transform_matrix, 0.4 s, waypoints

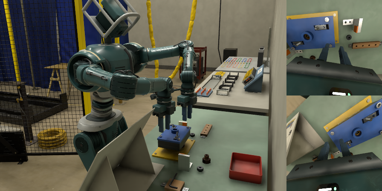R 358 -83 959, 0 0 -100, 32 95 0, 35. L 416 90 960, 0 0 -100, 31 95 0, 32. Base. Camera 755 -1127 1434, -41 87 -27, 91 42 -3
right matrix: -0.948 0.317 0.003 0.358 0.317 0.948 -0.001 -0.083 -0.003 0.000 -1.000 0.959; gripper: 0.035
left matrix: -0.952 0.307 0.004 0.416 0.307 0.952 -0.003 0.090 -0.004 -0.002 -1.000 0.960; gripper: 0.032
base: 0.000 0.000 0.000

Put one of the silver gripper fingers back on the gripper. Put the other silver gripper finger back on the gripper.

right matrix: -0.866 -0.500 0.003 0.391 -0.500 0.866 -0.007 -0.090 0.001 -0.008 -1.000 0.960
left matrix: -0.865 -0.501 -0.003 0.400 -0.501 0.865 -0.001 0.113 0.003 0.000 -1.000 0.960; gripper: 0.035
